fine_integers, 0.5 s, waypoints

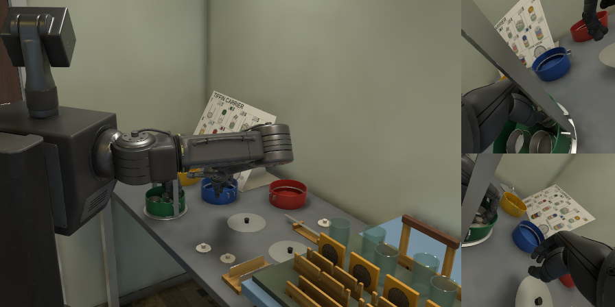R 542 -219 103, 20 4 -98, 96 21 21, 12, tips 13 27 104, 20 51 105, 5 52 105, -8 34 56, -18 33 50. L 551 -63 53, 9 -17 -98, -99 7 -10, 8, tips 13 -30 104, 20 -50 106, 6 -51 105, -8 -34 51, -18 -34 46. Base. Camera -788 -715 820, 88 30 -38, 33 -94 2
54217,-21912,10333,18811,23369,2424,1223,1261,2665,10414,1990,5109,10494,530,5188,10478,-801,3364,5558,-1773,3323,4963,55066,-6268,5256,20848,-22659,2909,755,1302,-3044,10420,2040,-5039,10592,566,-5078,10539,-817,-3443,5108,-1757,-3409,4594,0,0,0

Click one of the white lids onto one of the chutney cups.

54506,-21951,10138,18829,23392,2402,1236,1257,2664,10411,1991,5184,10504,475,5263,10485,-805,3364,5562,-1756,3325,4973,55271,-6260,4931,20849,-22639,2806,0,1270,-3378,10323,1914,-4684,10464,552,-4786,10459,-824,-3445,5103,-1723,-3415,4579,8,-5,1
